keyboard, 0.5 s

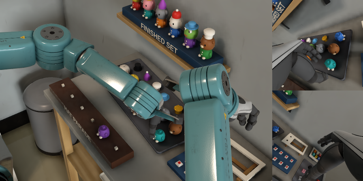R 187 582 518, 0 100 0, 82 0 57, 96, tips 15 -12 123, 21 106 124, 4 106 125. L 48 768 713, 0 100 0, -18 -1 -98, 44, tips 15 -17 124, 24 -76 126, 6 -76 126. Base. Camera 832, 0 66 75, 100 0 0

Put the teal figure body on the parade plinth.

L> d15 f8 w6
